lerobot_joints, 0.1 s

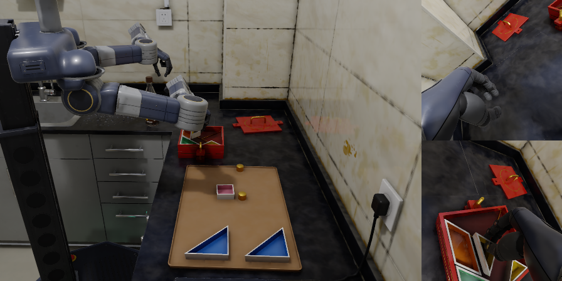R joints 17 78 -94 90 47 -69 62, 518 25 79, -4 -3 -100, 95 31 -5, 0, tips 15 41 124, 23 54 126, 6 54 125, -10 42 56, -22 42 51. L joints 11 91 83 68 -51 -104 -98, 514 481 201, 0 0 -100, -90 43 0, 18, tips 15 -31 124, 23 -64 126, 6 -64 125, -10 -40 66, -21 -39 60. Torso joints 550. Base. Camera 26 -1188 684, 37 81 -45, 91 -41 0
{"right_j1.pos": 16.6, "right_j2.pos": 77.7, "right_j3.pos": -93.7, "right_j4.pos": 89.6, "right_j5.pos": 47.3, "right_j6.pos": -68.7, "right_j7.pos": 62.3, "right_grip.pos": 0, "right_thumb_x.pos": 14.8, "right_thumb_y.pos": 40.8, "right_thumb_z.pos": 124.1, "right_index_x.pos": 23.4, "right_index_y.pos": 53.5, "right_index_z.pos": 125.6, "right_middle_x.pos": 5.7, "right_middle_y.pos": 54.3, "right_middle_z.pos": 124.9, "right_ring_x.pos": -10.1, "right_ring_y.pos": 42.4, "right_ring_z.pos": 55.8, "right_little_x.pos": -22.1, "right_little_y.pos": 41.6, "right_little_z.pos": 50.7, "left_j1.pos": 10.8, "left_j2.pos": 91.0, "left_j3.pos": 82.8, "left_j4.pos": 68.4, "left_j5.pos": -51.2, "left_j6.pos": -104.4, "left_j7.pos": -97.5, "left_grip.pos": 19, "left_thumb_x.pos": 14.8, "left_thumb_y.pos": -30.6, "left_thumb_z.pos": 124.3, "left_index_x.pos": 23.4, "left_index_y.pos": -63.6, "left_index_z.pos": 125.6, "left_middle_x.pos": 5.8, "left_middle_y.pos": -63.5, "left_middle_z.pos": 125.2, "left_ring_x.pos": -10.0, "left_ring_y.pos": -40.1, "left_ring_z.pos": 66.2, "left_little_x.pos": -21.1, "left_little_y.pos": -38.8, "left_little_z.pos": 59.6, "t1.pos": 549.9, "forward.pos": 0.0, "left.pos": 0.0, "turn_left.pos": 0.0}

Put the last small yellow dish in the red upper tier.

{"right_j1.pos": 16.7, "right_j2.pos": 76.2, "right_j3.pos": -94.6, "right_j4.pos": 89.0, "right_j5.pos": 45.6, "right_j6.pos": -67.7, "right_j7.pos": 62.7, "right_grip.pos": 0, "right_thumb_x.pos": 17.0, "right_thumb_y.pos": 56.6, "right_thumb_z.pos": 118.0, "right_index_x.pos": 21.6, "right_index_y.pos": 45.2, "right_index_z.pos": 122.5, "right_middle_x.pos": 5.4, "right_middle_y.pos": 47.4, "right_middle_z.pos": 121.7, "right_ring_x.pos": -10.6, "right_ring_y.pos": 41.9, "right_ring_z.pos": 56.5, "right_little_x.pos": -21.5, "right_little_y.pos": 41.8, "right_little_z.pos": 51.3, "left_j1.pos": 10.8, "left_j2.pos": 91.0, "left_j3.pos": 82.8, "left_j4.pos": 68.5, "left_j5.pos": -51.2, "left_j6.pos": -104.4, "left_j7.pos": -97.5, "left_grip.pos": 19, "left_thumb_x.pos": 14.8, "left_thumb_y.pos": -30.7, "left_thumb_z.pos": 124.4, "left_index_x.pos": 23.4, "left_index_y.pos": -64.1, "left_index_z.pos": 125.6, "left_middle_x.pos": 5.8, "left_middle_y.pos": -63.7, "left_middle_z.pos": 125.2, "left_ring_x.pos": -10.0, "left_ring_y.pos": -40.1, "left_ring_z.pos": 66.2, "left_little_x.pos": -20.9, "left_little_y.pos": -38.7, "left_little_z.pos": 59.6, "t1.pos": 549.8, "forward.pos": 0.0, "left.pos": 0.0, "turn_left.pos": 0.0}
